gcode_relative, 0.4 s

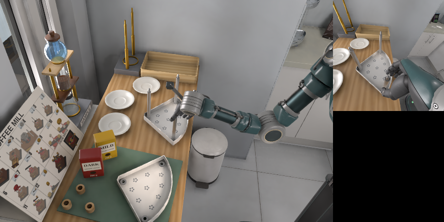R 556 -249 164, 42 -12 -90, -49 -87 -12, 43, tips 15 19 125, 21 75 126, 4 78 125, -12 80 122, -28 74 109. Base. Camera 603 607 993, 0 -73 -69, -100 -4 5

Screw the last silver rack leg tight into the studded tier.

G91 G1 X0.3 Y-1.4 Z-0.3 A-2.9 B-6.4 C17.5 S32.8
M100 (thumb) 0.0 2.2 -1.0
M100 (index) 0.0 -3.2 -0.5
M100 (middle) 0.0 -1.4 -0.4
M100 (ring) 0.0 -5.0 0.1
M100 (little) -0.1 -1.6 0.1
